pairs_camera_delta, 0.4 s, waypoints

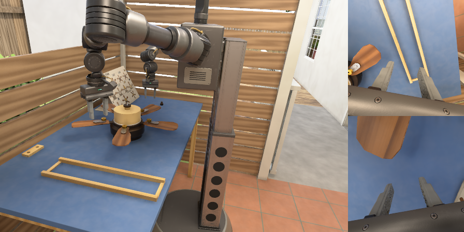R -170 -138 1674, -6 92 39, -99 -1 -12, 52. L -298 -8 929, -6 92 39, -71 24 -66, 48. Base. Camera 1436, 6 -92 -39

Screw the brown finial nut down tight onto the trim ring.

R: position x=+48 y=-16 z=+164 rotation rx=+0.0 ry=+0.5 rz=+0.2 | L: position x=+0 y=+0 z=+0
